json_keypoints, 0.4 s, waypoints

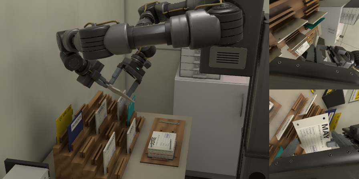R 456 -6 282, 41 55 -73, 44 58 69, 110. L 519 9 301, -44 -58 -69, -41 -55 73, 5. Base. Camera 101 1290 830, 21 -90 -38, -98 -22 0
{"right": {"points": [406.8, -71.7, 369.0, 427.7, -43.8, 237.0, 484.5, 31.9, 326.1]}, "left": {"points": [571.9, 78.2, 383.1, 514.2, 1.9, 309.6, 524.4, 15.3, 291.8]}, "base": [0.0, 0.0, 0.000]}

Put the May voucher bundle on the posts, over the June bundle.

{"right": {"points": [411.7, -65.1, 360.3, 432.7, -36.8, 228.5, 489.5, 38.7, 317.9]}, "left": {"points": [572.0, 77.5, 383.5, 515.1, 2.7, 308.3, 523.5, 13.7, 293.6]}}
